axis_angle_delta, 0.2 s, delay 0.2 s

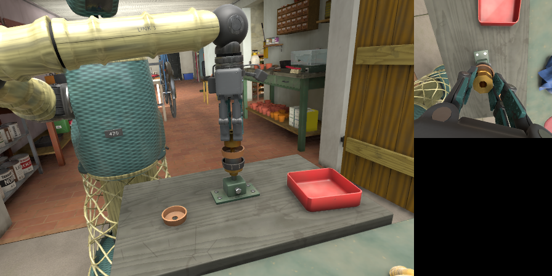R 583 306 182, 0 0 -100, 88 -48 0, 35. Camera 1110 90 362, -91 26 -33, 30 95 -8

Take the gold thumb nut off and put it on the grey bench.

position: -3.0 0.1 1.0; gripper: 0.0
